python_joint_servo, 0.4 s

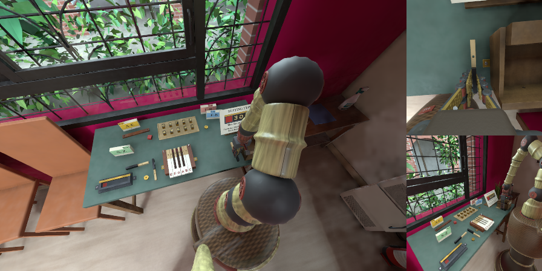R joints 42 -2 48 116 0 18 -26, 297 -235 53, 1 0 -100, -27 -96 0, 12. Torso joints 247. Base. Camera 35 154 906, 48 -26 -84, -48 -88 0
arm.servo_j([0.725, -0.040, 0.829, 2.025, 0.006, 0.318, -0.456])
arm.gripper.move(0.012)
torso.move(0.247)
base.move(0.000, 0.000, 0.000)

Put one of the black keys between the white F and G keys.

arm.servo_j([0.472, -0.110, 0.797, 2.090, -0.007, 0.366, -0.200])
arm.gripper.move(0.008)
